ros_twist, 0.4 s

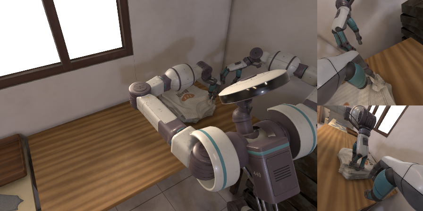R 727 -368 167, 6 22 -97, 43 87 22, 40, tips 21 28 153, 30 88 155, 6 88 154. L 677 -210 114, -4 9 -100, -32 94 10, 3, tips 14 -55 151, 31 -64 155, 6 -92 155. Base. Camera -379 565 962, 76 -28 -58, -37 -93 -3

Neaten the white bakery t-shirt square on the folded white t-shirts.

right_twist: {linear: {x: 0.000, y: 0.000, z: 0.000}, angular: {x: 0.00, y: 0.00, z: 0.00}}
right_gripper: {position: 0.040}
right_thumb: {thumb_x: 0.000, thumb_y: 0.000, thumb_z: 0.000}
right_index: {index_x: 0.000, index_y: 0.000, index_z: 0.000}
right_middle: {middle_x: 0.000, middle_y: 0.000, middle_z: 0.000}
left_twist: {linear: {x: 0.002, y: -0.021, z: -0.022}, angular: {x: -0.07, y: -0.03, z: 0.00}}
left_gripper: {position: 0.000}
left_thumb: {thumb_x: 0.000, thumb_y: 0.000, thumb_z: 0.000}
left_index: {index_x: 0.000, index_y: 0.000, index_z: 0.000}
left_middle: {middle_x: 0.000, middle_y: 0.000, middle_z: 0.000}
cmd_vel: {linear: {x: 0.000, y: 0.000}, angular: {z: 0.000}}
